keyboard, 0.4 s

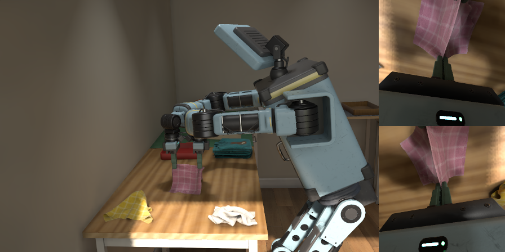R -100 550 1611, 2 100 -2, -13 -1 -99, 3. L 16 550 1595, -3 100 0, 13 0 99, 2. Base. Camera 1430, -1 22 98, 100 6 0

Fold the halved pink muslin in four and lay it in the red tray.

R> a3 r59 w9 k1 e8 l2 x3 L> a5 r59 s5 e8 j2 x1
